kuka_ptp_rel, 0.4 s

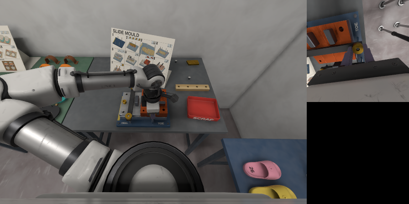R joints -73 108 90 143 -101 -76 -161, 536 4 108, 0 0 -100, -100 -5 0, 31. Torso joints 643. Base. Head 0 54. Camera 243 0 604, 58 0 -81, 0 -100 0

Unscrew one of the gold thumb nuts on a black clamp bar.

PTP_REL {A1 0.04, A2 -0.03, A3 0.06, A4 -0.06, A5 0.02, A6 -0.01, A7 0.03}
GRIP(42.7)
